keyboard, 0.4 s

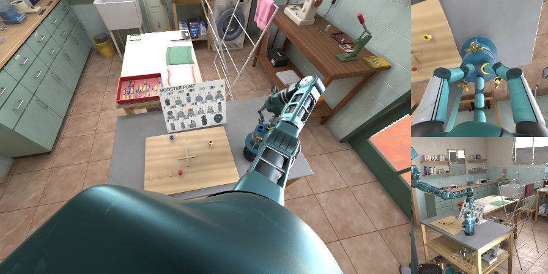R 300 591 470, -1 100 -1, 85 0 -53, 24, tips 0 -20 152, 17 10 152, -17 10 152. Base. Head 34 57. Camera 899, 0 84 54, 100 0 0

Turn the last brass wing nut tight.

> z13 thumb 0 -9 0 index 8 6 1 middle -8 5 0
